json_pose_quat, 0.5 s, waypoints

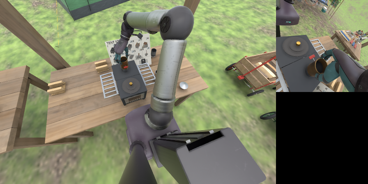R 510 73 303, -2 -1 -100, -50 87 0, 50, tips 15 14 124, 24 80 125, 6 79 125, -10 43 56, -22 42 51. Base. Camera 1 134 801, 41 -14 -90, -32 -95 0
{"arm": {"position": [0.510, 0.073, 0.303], "rotation": [0.010, 0.258, -0.966, 0.002], "gripper": 0.050, "thumb": [0.015, 0.014, 0.124], "index": [0.024, 0.080, 0.125], "middle": [0.006, 0.079, 0.125], "ring": [-0.010, 0.043, 0.056], "little": [-0.022, 0.042, 0.051]}, "base": [0.000, 0.000, 0.000]}

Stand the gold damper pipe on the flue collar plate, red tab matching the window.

{"arm": {"position": [0.510, 0.073, 0.294], "rotation": [0.007, 0.258, -0.966, 0.002], "gripper": 0.054, "thumb": [0.015, 0.011, 0.124], "index": [0.024, 0.083, 0.126], "middle": [0.006, 0.082, 0.125], "ring": [-0.011, 0.043, 0.056], "little": [-0.022, 0.042, 0.050]}}
